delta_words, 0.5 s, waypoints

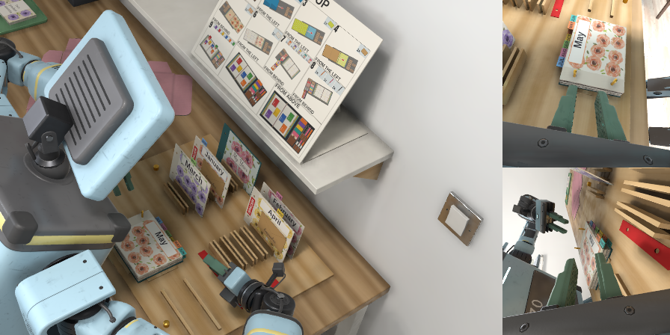R 47 1292 932, -65 23 72, 45 88 12, 24. L -179 1290 1137, 42 68 -60, -82 0 -57, 24. Base. Camera 1380, 7 72 69, 99 -10 0

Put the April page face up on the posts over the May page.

R right 124 up 3 away 11 tipaway 23 ccw 4 tipright 25 L right 0 B500500500
